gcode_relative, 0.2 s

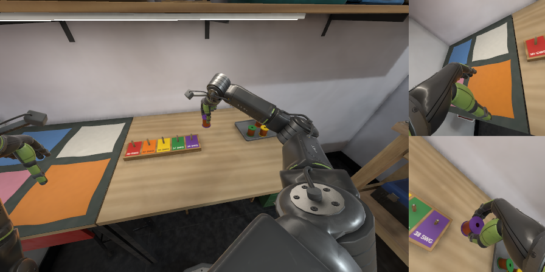R 533 -429 955, 0 -1 -100, 91 -42 0, 31, tips 15 23 124, 24 69 125, 6 69 125, -10 43 56, -22 42 51. L 573 139 1009, 0 0 -100, -100 0 0, 96, tips 15 12 123, 21 -106 124, 4 -106 125, -13 -107 122, -28 -104 102. Base. Head -39 40. Camera 89 -56 1335, 59 -48 -65, -63 -78 0

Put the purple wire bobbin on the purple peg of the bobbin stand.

T1 G91 G1 X7.1 Y31.5 Z-1.1 A0.3 B-0.3 C2.4 S15.7
T2 G91 G1 X0.1 Y0.3 Z-0.2
